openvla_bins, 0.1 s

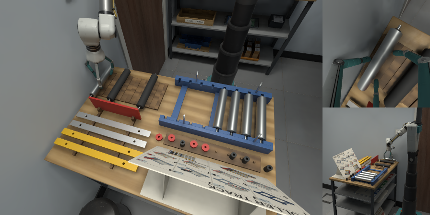R -323 -158 913, -14 50 85, 94 35 -5, 83, tips 0 -24 199, 52 30 199, -52 30 199. Base. Camera 683, -7 -57 -82

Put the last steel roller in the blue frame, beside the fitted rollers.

128 129 129 128 128 128 122 128 128 128 128 128 128 128 128 128 128 128 128
